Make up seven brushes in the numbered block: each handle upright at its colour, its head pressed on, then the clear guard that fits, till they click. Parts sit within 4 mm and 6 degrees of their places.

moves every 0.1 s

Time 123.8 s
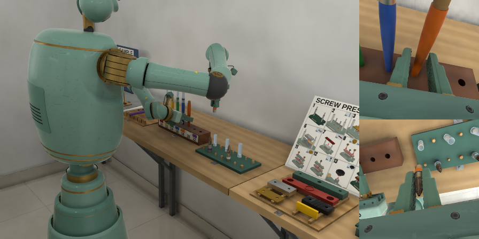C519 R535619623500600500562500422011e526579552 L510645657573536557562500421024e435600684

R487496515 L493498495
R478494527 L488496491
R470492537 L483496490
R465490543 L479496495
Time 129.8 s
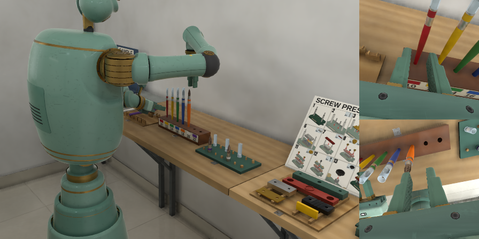C519 R514606650501600501563500422022e523568580 L478641685573537557562500421024e408593713

R527539467
R527546467
R526549469
R526550469
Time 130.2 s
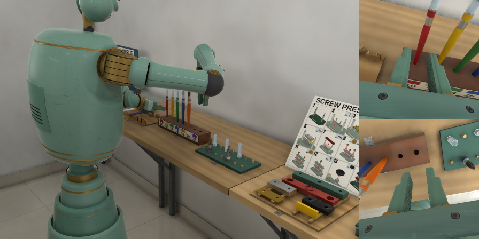C519 R525624637501600501562500422022e525582565 L478641685573537557562500421024e408593713

R525550469
R524548470
R520541475
R514528482
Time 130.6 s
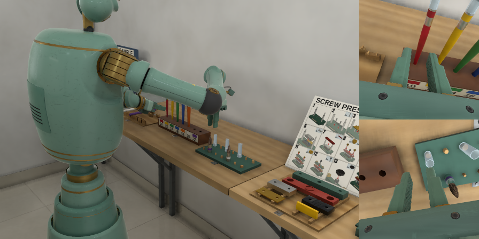C519 R535644625500600501563500422022e522594554 L478641685573537557562500421024e408593713

R509516490
R503506496
hold
hold
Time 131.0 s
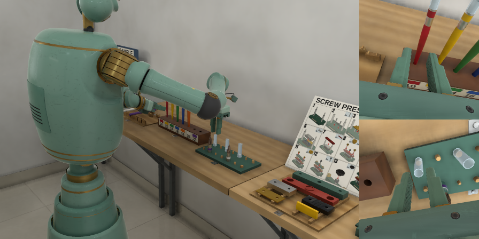C519 R537648622501600501562500422022e521597551 L478641685573537557562500421024e408593713

R500500500
R500502500
R499506500
R499510500
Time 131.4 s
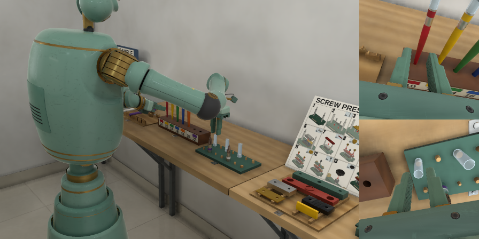C519 R537649622501600501562500422022e521597551 L478641685573537557562500421024e408593713

R499515500
R499514500
R499510500
R499505500
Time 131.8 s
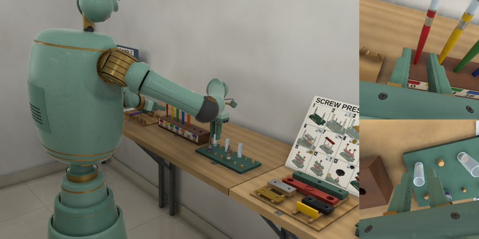C519 R537655622501600501562500422022e520600552 L478641685573537557562500421024e408593713

hold
hold
hold
R500499499500500500478
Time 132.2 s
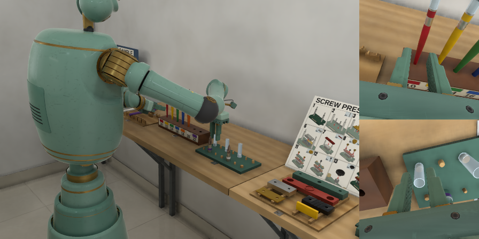C519 R537655622501600501562500422017e519600552 L478641685573537557562500421024e408593713

hold
hold
hold
R500497500
R500492500
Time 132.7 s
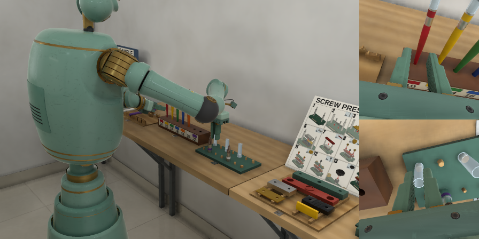C519 R537654622501600501562500422014e520600551 L478641685573537557562500421024e408593713

R499486500
R498481501
R495474505
R490466512
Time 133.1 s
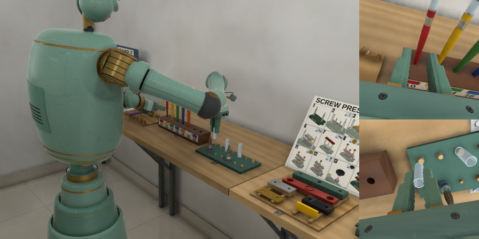C519 R536645624501600501562500422014e521596552 L478641685573537557562500421024e408593713

R483458519
R478450525
R476445528
R475443529
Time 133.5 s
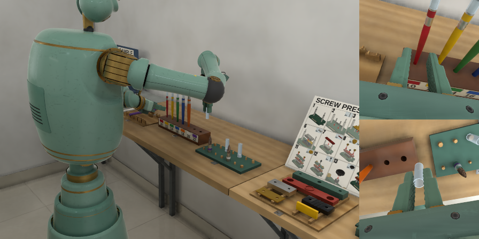C519 R527625634501600501563500422014e525585561 L478641685573537557562500421024e408593713

R475443529
R475443529
R474449530
R472460532
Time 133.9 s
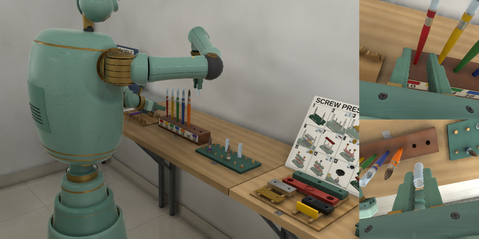C519 R516603647501600500563500422014e524567575 L478641685573537558562500421024e408593713

R474475530
R479489524e490494524
R486498515
hold
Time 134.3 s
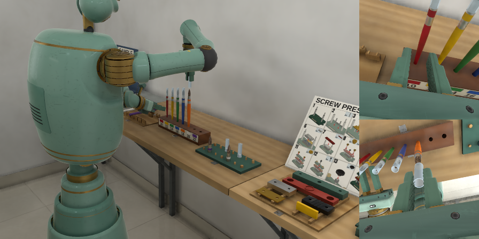C519 R509598655501600500562500422014e520562586 L478641685573537557562500421024e408594713

hold
hold
R499500500
hold
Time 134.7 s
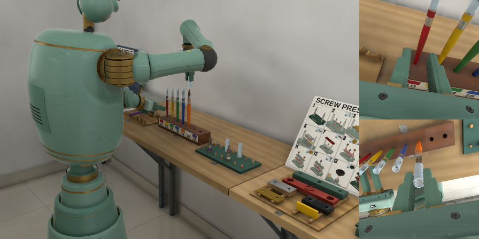C519 R509599655501600501563500422014e520562586 L478641685573537557562500421024e408594713

R500502500
R500504499
R500508499
R500512500
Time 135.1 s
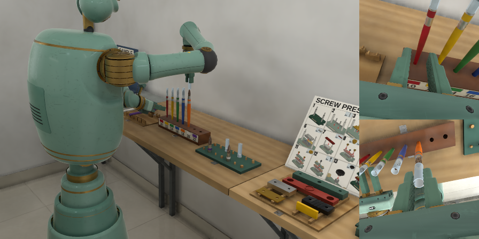C519 R509601655501600501563500422014e520564586 L478641685573537557562500421024e408594713

R499516500
R499517499
R499517499
R500517500
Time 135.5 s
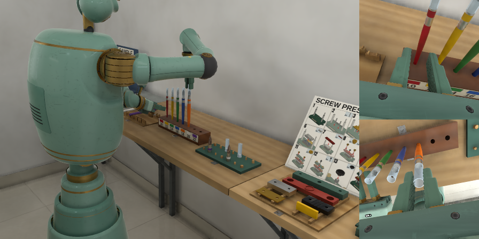C519 R509608655501600500562500422014e520569585 L478641685573537557562500421024e408594713

R500515500
R499512500
R499509499
R500509499
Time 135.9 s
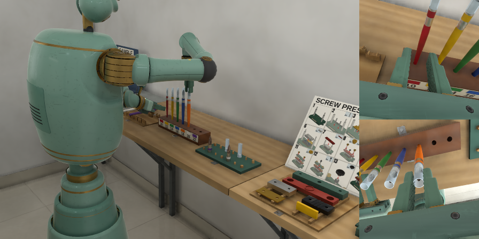C519 R508612655501600501563500422014e520572585 L477641685573537557562500421024e408593713

R501509499
hold
R500503499
R500499499
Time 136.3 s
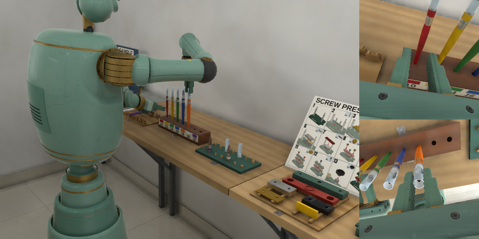C519 R509612655501600501563500422014e520573585 L478641685573537557562500421024e408594713

R500498500
hold
hold
hold
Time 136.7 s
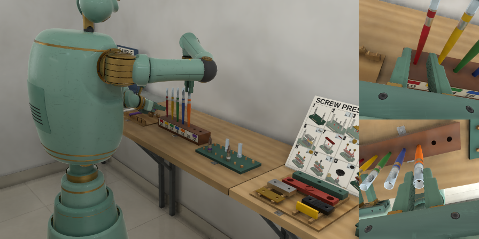C519 R509612655501600501563500422014e520572585 L478641685573537557562500421024e408594713

R500499499500500500510
hold
hold
hold
R500499500
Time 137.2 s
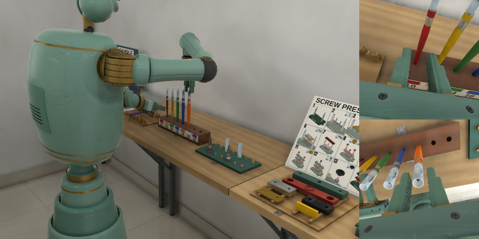C519 R509612655501600501563500422024e520572585 L478641685573537557562500421024e408594713

R500494500
R499487500 L499500501
R499480500 L494500506
R500477499 L488500514500500501500
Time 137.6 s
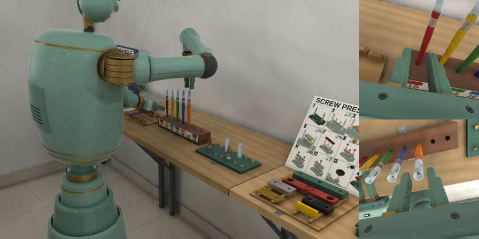C519 R509606655501600501563500422024e520568585 L476641686573537557562500421024e407593714

R503482493 L478500527497500503500
R507491484 L470500539494500507500
R515504471 L466502545489500514500e449456525
R522515458 L466502546485499521500e438457520
